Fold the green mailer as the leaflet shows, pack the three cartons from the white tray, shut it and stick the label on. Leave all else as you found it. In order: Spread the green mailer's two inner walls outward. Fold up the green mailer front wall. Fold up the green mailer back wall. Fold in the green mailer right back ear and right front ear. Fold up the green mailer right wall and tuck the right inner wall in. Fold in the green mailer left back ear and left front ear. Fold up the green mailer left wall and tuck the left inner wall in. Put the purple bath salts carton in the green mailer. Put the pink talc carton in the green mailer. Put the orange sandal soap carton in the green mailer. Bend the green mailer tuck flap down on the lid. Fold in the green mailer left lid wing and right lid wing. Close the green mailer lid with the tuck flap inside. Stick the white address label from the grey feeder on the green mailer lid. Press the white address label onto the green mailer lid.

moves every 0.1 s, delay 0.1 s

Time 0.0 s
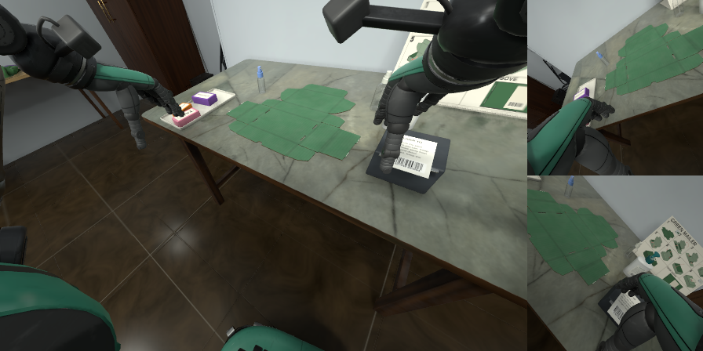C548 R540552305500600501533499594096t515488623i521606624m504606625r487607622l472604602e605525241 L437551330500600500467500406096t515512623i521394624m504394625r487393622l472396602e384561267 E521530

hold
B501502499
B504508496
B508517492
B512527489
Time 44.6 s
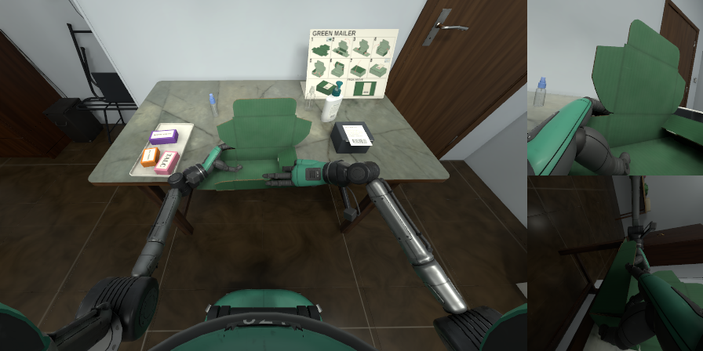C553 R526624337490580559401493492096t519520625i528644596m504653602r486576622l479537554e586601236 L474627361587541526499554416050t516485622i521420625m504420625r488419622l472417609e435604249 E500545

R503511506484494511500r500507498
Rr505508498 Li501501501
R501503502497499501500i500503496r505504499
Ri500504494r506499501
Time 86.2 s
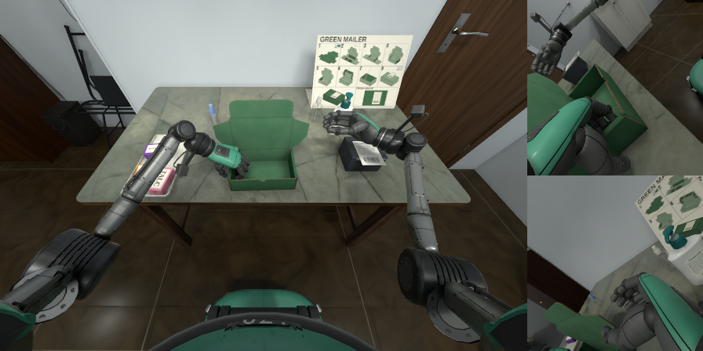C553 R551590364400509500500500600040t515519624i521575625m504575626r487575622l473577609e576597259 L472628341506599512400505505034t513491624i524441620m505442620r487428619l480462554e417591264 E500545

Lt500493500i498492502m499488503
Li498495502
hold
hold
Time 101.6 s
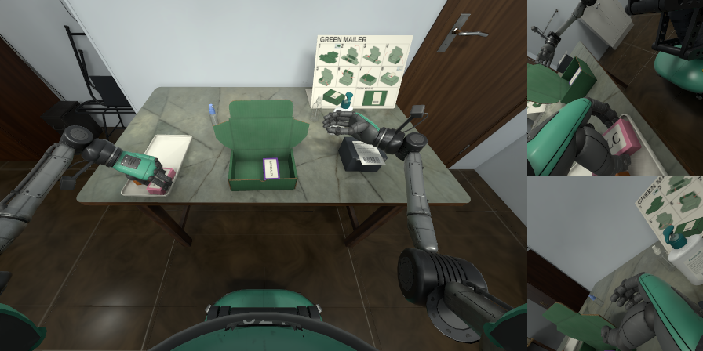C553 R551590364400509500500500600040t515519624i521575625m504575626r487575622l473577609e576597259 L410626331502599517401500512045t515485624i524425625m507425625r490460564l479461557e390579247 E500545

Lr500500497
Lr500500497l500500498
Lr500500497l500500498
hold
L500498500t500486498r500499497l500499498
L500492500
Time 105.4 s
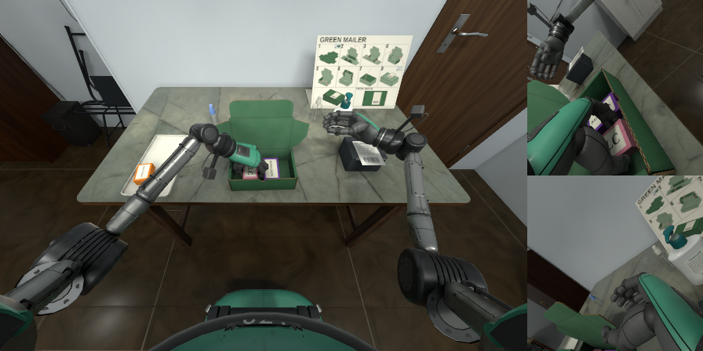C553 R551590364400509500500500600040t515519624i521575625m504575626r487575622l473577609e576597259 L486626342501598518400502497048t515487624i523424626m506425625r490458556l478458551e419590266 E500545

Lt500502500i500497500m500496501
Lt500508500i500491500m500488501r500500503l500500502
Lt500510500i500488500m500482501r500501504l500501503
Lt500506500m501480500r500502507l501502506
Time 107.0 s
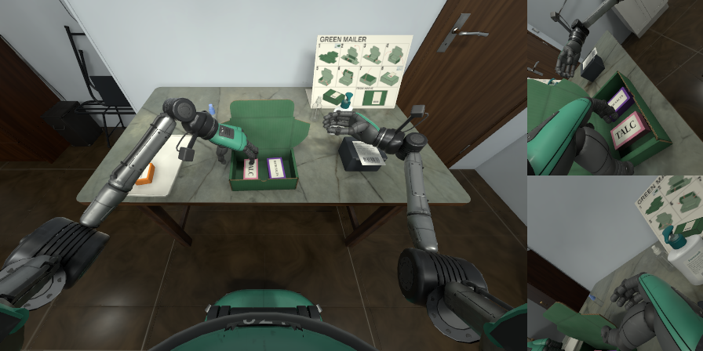C553 R551590364400509500500500600040t515519624i521575625m504575626r487575622l473577609e576597259 L474609342498598517400500490071t515496625i523410625m506410625r490460566l478461560e411586266 E500545

L442494502500492500500
L443497502499494500500
L443501502
L443504502
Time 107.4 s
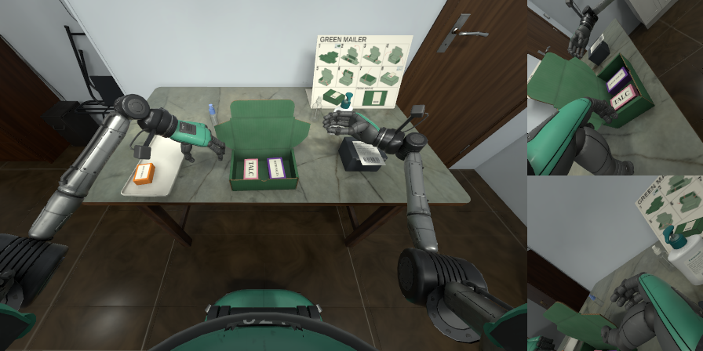C553 R551590364400509500500500600040t515519624i521575625m504575626r487575622l473577609e576597259 L449607343497598517402501480071t515496625i523410625m507410625r490460566l478461560e399583259 E500545

L443505502e486493489
L443505501
L443505501
L442505502
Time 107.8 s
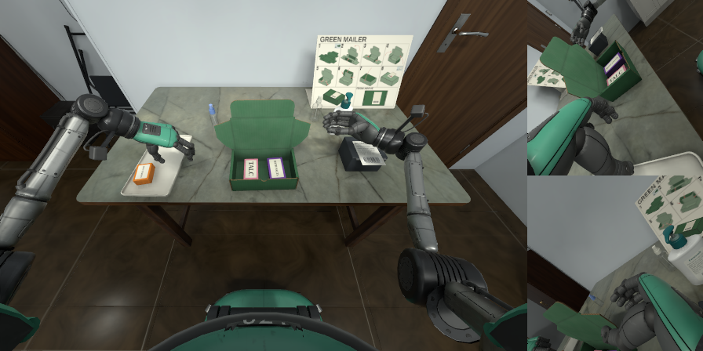C553 R551590364400509500500500600040t515519624i521575625m504575626r487575622l473577609e576597259 L425608343497598517402501479071t515496625i523410625m507410625r490460566l478461560e393579254 E500545

L442505502
L446506502
L450508502500501501500
L464514501
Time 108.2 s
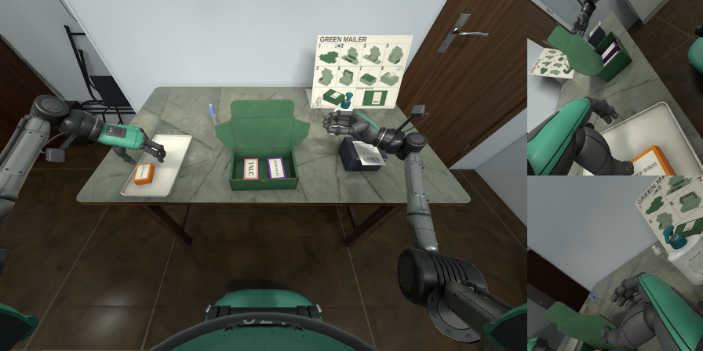C553 R551590364400509500500500600040t515519624i521575625m504575626r487575622l473577609e576597259 L401610344497598517402501479071t515496625i523410625m507410625r490460566l478461560e389575254 E500545

L482523500
L496523500
L501513500
hold
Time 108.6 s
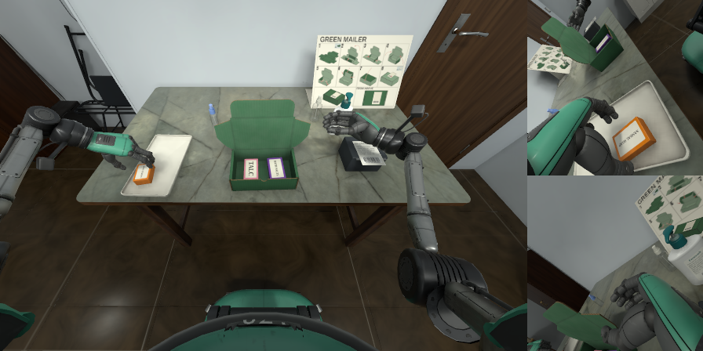C553 R551590364400509500500500600040t515519624i521575625m504575626r487575622l473577609e576597259 L391618344497598517402500480071t515496625i523410625m507410625r490460566l478461560e390574256 E500545

hold
hold
L501506500t500496500i500506500m500505500
L502512500
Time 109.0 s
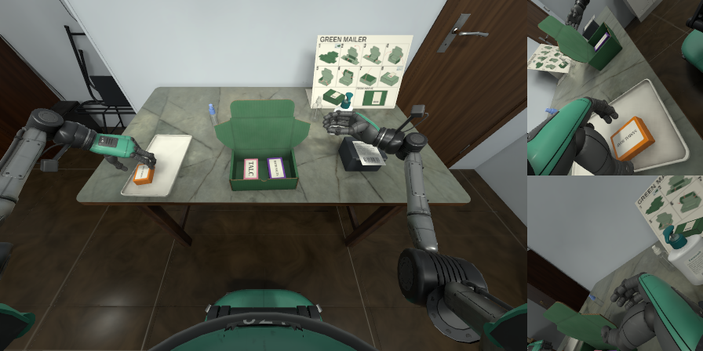C553 R551590364400509500500500600040t515519624i521575625m504575626r487575622l473577609e576597259 L391619344496598517402500480071t515496625i523410625m507410625r490460566l478461560e390574255 E500545

L502516500t500496500i500505500m500505500
L500515500t500496500i500505500m500505500
L500511500i500505500m500505500
L500506499t500496500i500505500m500505500
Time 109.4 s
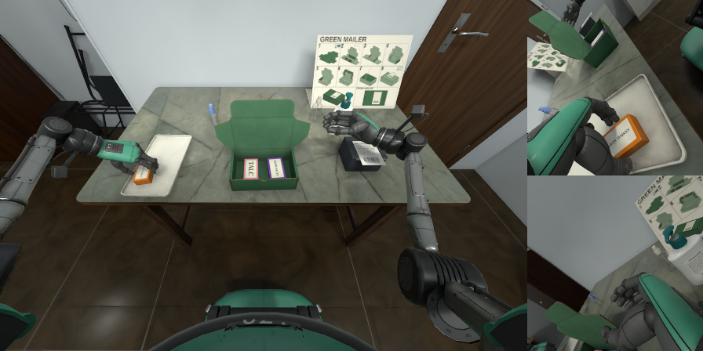C553 R551590364400509500500500600040t515519624i521575625m504575626r487575622l473577609e576597259 L392626344496598517402500480058t515491625i523418625m507417625r490460566l478461560e391576256 E500545

Lt500496500i500505500m500505500
L500500500t500496500i500505500m500505500
Lt500496500i500505500m500505500
Lt500496500i500501500m500505500
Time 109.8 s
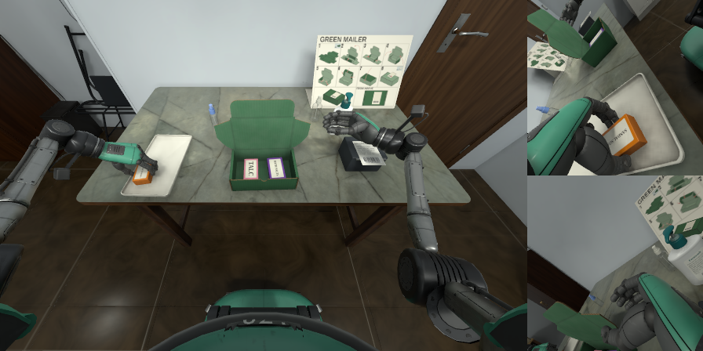C553 R551590364400509500500500600040t515519624i521575625m504575626r487575622l473577609e576597259 L392627344496598517402500480049t515487625i523424625m507423625r490460566l478461560e392577256 E500545

Lt500499500m499500500
Lt500494499i500502499m500501499r500500499l501499499
Lt500489499i500505500m500504499r500500497l501500497
Lt500487498i500507499m500506498l501500497
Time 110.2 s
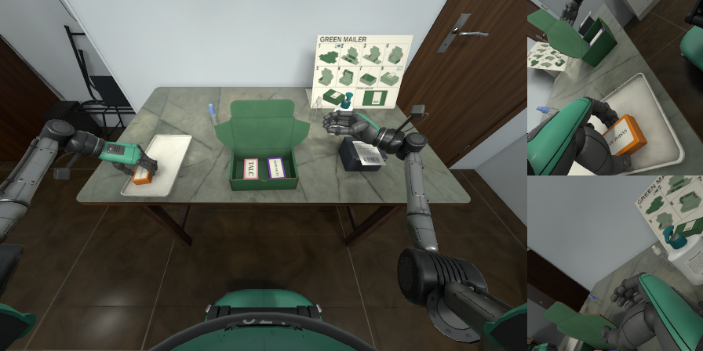C553 R551590364400509500500500600040t515519624i521575625m504575626r487575622l473577609e576597259 L392627344496598517402500480047t515486624i524424625m506424625r490460566l479461559e392577256 E500545

Lr500500497l501500497
Lt501486498i499508499m500508498r500500497l501499497
Lm500507499r500500497
Lr500500497l500500498
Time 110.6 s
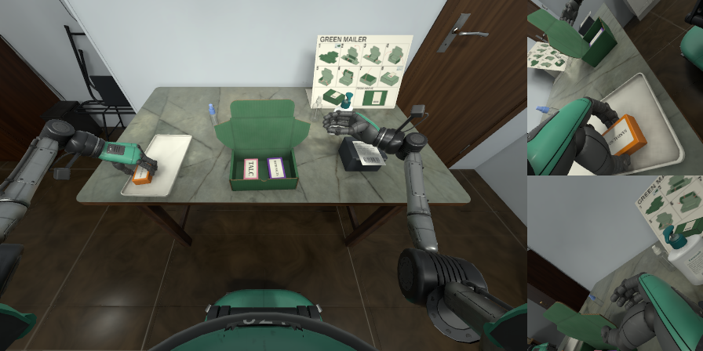C553 R551590364400509500500500600040t515519624i521575625m504575626r487575622l473577609e576597259 L392627344496598517402500480046t515485624i524425625m507425625r490460561l479460555e392576256 E500545

L500498500r500500497l500500498
L500491500
L501483500
L507474499r500499498l500499498
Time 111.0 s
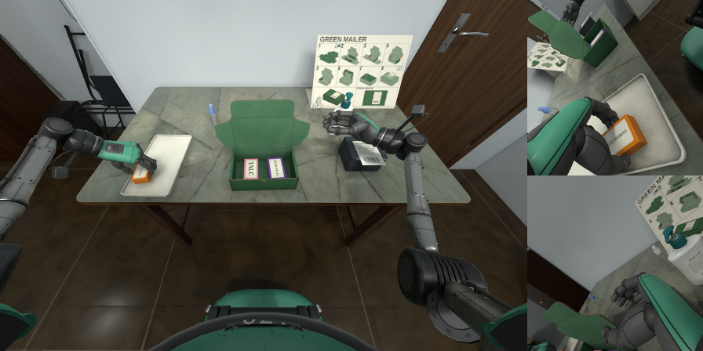C553 R551590364400509500500500600040t515519624i521575625m504575626r487575622l473577609e576597259 L392624344496598517402500480046t515485624i524425625m507425625r490460558l479460553e392576256 E500545

L516469499500501500500
L532470500500503500500
L548475500500504500500r499499499l500499499
L559483500500504499500
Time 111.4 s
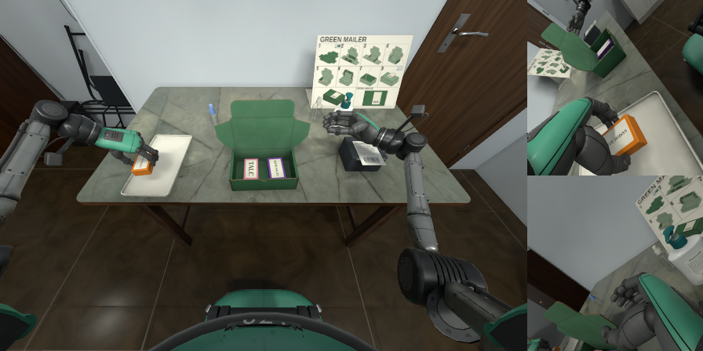C553 R551590364400509500500500600040t515519624i521575625m504575626r487575622l473577609e576597259 L402613344497598517402500483046t515485624i524425625m507425625r491459557l479459551e390575255 E500545

L561489499500504499500
L561493499500504499500r500498499
L561493499500504500500
L562493500500504500500
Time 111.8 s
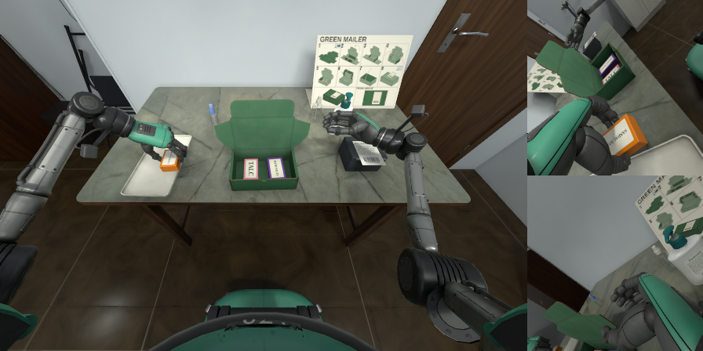C553 R551590364400509500500500600040t515519624i521575625m504575626r487575622l473577609e576597259 L427609344498598517401500488046t515485624i524425625m507425625r490458556l478458551e394579256 E500545

L561493500500504500500
L561495501500503499500
L561497503501502499500
L562499504501502500500
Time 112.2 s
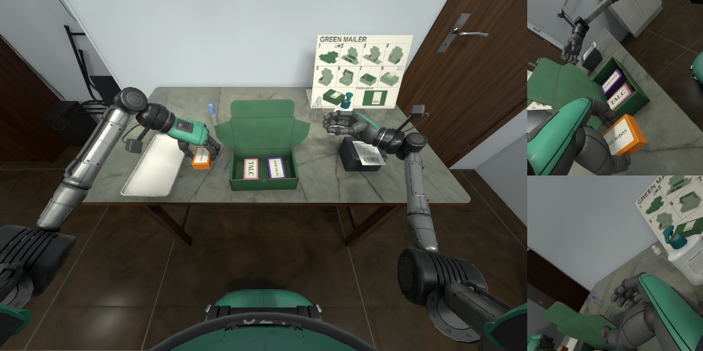C553 R551590364400509500500500600040t515519624i521575625m504575626r487575622l473577609e576597259 L453607345499599517400500493046t515485624i524425625m507425625r490457556l478458550e403582263 E500545

L561500504
L561500505500501500500
L558502505
L539511503
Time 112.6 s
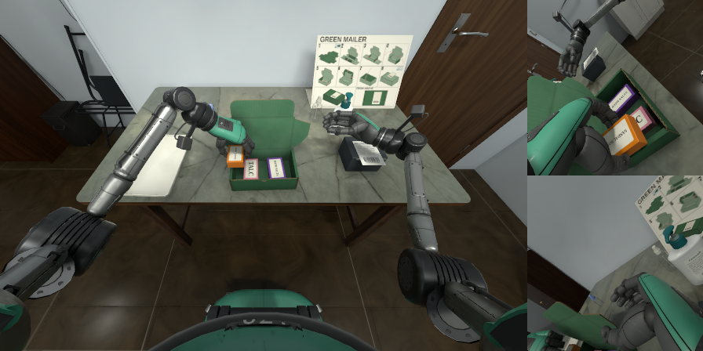C553 R551590364400509500500500600040t515519624i521575625m504575626r487575622l473577609e576597259 L479607347499599517400499495046t515485624i524425625m507425625r490457556l478458550e416584271 E500545

L518520501501501499500
L504525499
L500525499
L499520499
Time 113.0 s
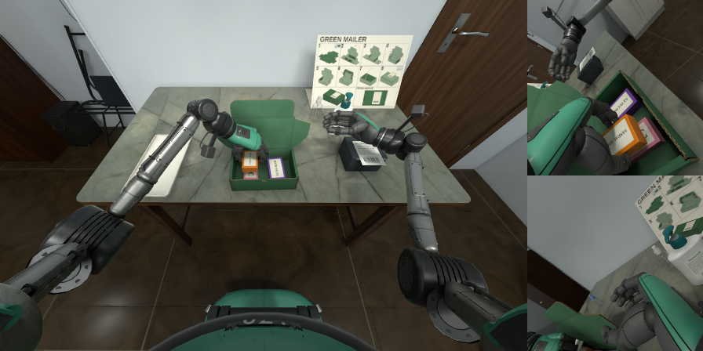C553 R551590364400509500500500600040t515519624i521575625m504575626r487575622l473577609e576597259 L487616348499598517400500496046t515485624i524425625m507425625r490457556l478458550e422586273 E500545

L499513500t502486498
L500506500
hold
hold
